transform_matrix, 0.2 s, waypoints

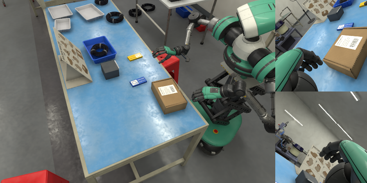R 558 -243 925, 83 -6 -56, 56 4 83, 73, tips 15 3 124, 21 90 125, 4 91 126, -12 91 122, -28 93 108. L 469 185 953, 9 -18 -98, -80 57 -18, 73, tips 15 -3 125, 21 -91 126, 4 -91 126, -13 -91 122, -28 -92 108. Base. Camera 1045 695 1794, -22 -61 -76, -95 33 1
right matrix: 0.025 0.562 0.827 0.558 0.997 0.041 -0.058 -0.243 -0.067 0.826 -0.560 0.925; gripper: 0.073; thumb: 0.015 0.003 0.124; index: 0.021 0.090 0.125; middle: 0.004 0.091 0.126; ring: -0.012 0.091 0.122; little: -0.028 0.093 0.108
left matrix: -0.595 -0.799 0.090 0.469 -0.799 0.575 -0.179 0.185 0.091 -0.178 -0.980 0.953; gripper: 0.073; thumb: 0.015 -0.003 0.125; index: 0.021 -0.091 0.126; middle: 0.004 -0.091 0.126; ring: -0.013 -0.091 0.122; little: -0.028 -0.092 0.108
base: 0.000 0.000 0.000

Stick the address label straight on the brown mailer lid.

right matrix: 0.026 0.561 0.828 0.571 0.997 0.041 -0.059 -0.254 -0.067 0.827 -0.558 0.935; little: -0.028 0.092 0.108
left matrix: -0.596 -0.798 0.090 0.470 -0.798 0.576 -0.178 0.189 0.090 -0.177 -0.980 0.959
